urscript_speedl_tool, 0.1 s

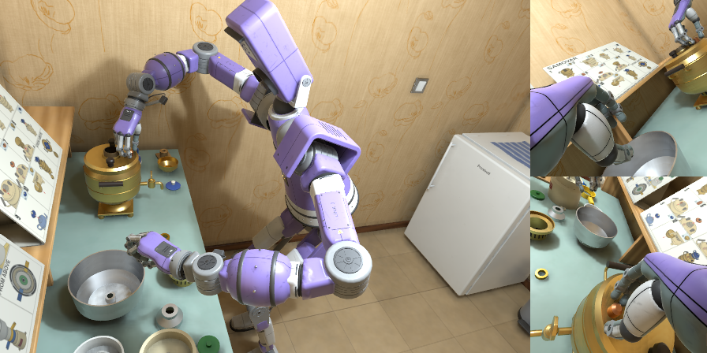R -340 670 1036, 0 100 0, -23 0 -97, 30, tips 15 23 124, 24 69 125, 6 68 125, -10 41 61. L -197 708 630, -58 77 28, 69 64 -34, 34, tips 15 -23 124, 24 -71 125, 6 -71 125, -10 -40 66. Base. Camera 909, 9 56 83, 99 -16 0

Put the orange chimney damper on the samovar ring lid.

speedl(in_tool([0.000, 0.000, 0.000, 0.00, 0.00, 0.00]), a=5) # right
rq_move(182) # right
set_thumb([0.000, 0.000, 0.000]) # right
set_index([0.000, 0.000, 0.000]) # right
set_middle([0.000, 0.000, 0.000]) # right
set_ring([0.000, 0.000, 0.000]) # right
speedl(in_tool([0.000, 0.000, 0.000, 0.00, 0.00, 0.00]), a=5) # left
rq_move(166) # left
set_thumb([0.000, 0.000, 0.000]) # left
set_index([0.000, 0.000, 0.000]) # left
set_middle([0.000, 0.000, 0.000]) # left
set_ring([0.000, 0.000, 0.000]) # left
set_base([0.000, 0.000, 0.00])
